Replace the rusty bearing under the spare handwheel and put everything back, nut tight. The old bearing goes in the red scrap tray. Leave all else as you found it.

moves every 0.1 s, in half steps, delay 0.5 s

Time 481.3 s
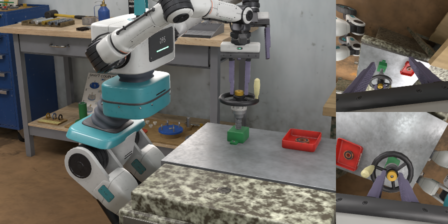C517 R557618674500600500401500516037e504538623 L578600731502594465600500505100e545561818

R500502500500390500500
R500502500500390500500e506518492
R500500500500390500500
R501498502500390500500
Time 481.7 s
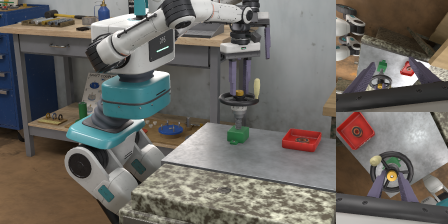C517 R557618674500600499415500447037e506543620 L578600731502594465600500505100e545561818

R500500500501390502500
R502500499502390501500
R500502500502390499500
R500500500499390498500
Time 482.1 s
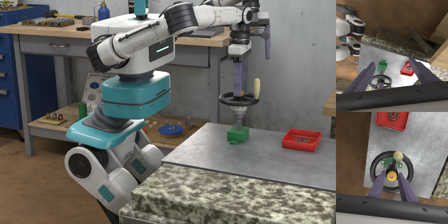C517 R557619674500600500482500402037e507548618 L578600731502594465600500505100e545561819

R500500500500390500500
R501500502500390500500e504514499
R500500500500390500500
R498500501500390500500
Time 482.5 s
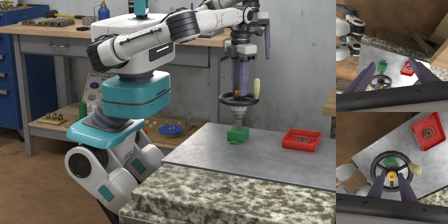C517 R557618674500600501561501421037e509553616 L578601731502594465600500505100e545561819

R500502500500390500500
R500500500500390500500
R500500500500390500500
R500500500500390500500
